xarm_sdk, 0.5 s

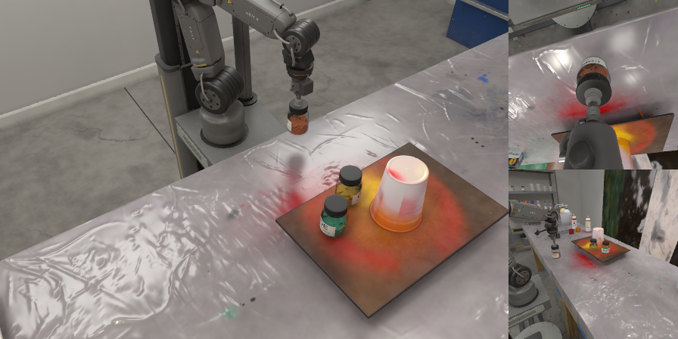R 317 108 1048, 0 0 -100, 0 100 0, 0. Base. Camera 1139 -510 1812, -62 35 -70, 53 85 -4
arm.set_servo_cartesian([317.2, 108.0, 1048.1, 179.9, 0.1, 180.0])
arm.set_gripper_position(0)
base.move(0.0, 0.0, 0.0)

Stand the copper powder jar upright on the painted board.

arm.set_servo_cartesian([317.0, 107.8, 1071.1, 180.0, 0.0, 180.0])
base.move(0.0, -0.2, 0.0)
